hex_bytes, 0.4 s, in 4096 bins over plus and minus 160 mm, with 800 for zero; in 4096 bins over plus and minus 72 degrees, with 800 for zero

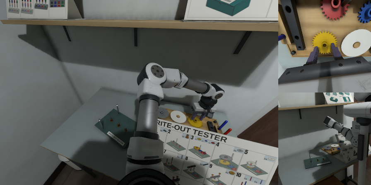R 381 524 383, 0 100 0, -100 0 8, 42. Base. Camera 1474, 0 63 78, 100 0 0

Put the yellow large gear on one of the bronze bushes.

8047FA8F78008008009EE800800800
